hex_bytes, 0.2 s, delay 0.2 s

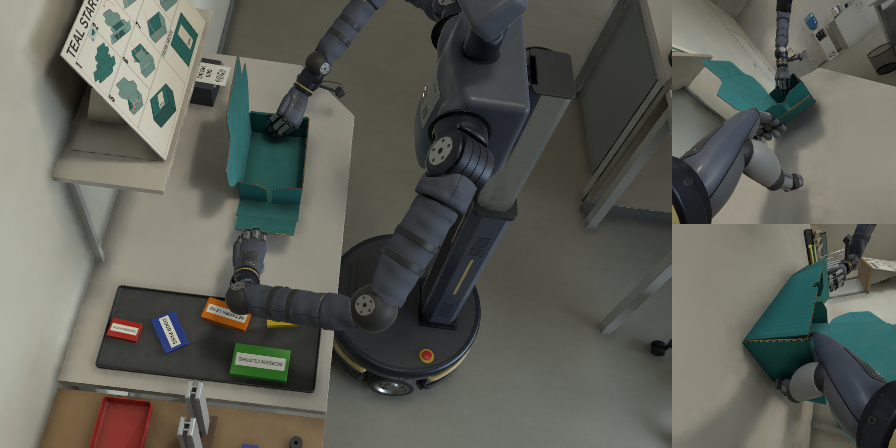R -16 1508 1293, -56 83 2, -5 -1 -100, 3, tips 12 34 124, 20 52 124, 4 53 124, -13 54 121, -27 53 109. L -44 1478 858, 2 89 45, -6 45 -89, 71, tips 15 -3 125, 21 -91 125, 5 -86 125, -12 -91 122, -27 -91 108. Base. Camera 1531, 8 83 55, 99 -10 0

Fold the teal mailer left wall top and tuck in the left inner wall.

7FE8018108618067C8FFF8008008008008008008008008008008008008008008007FE64E84C9547F48063B8800800800800800800800800800800800800800800800800800800
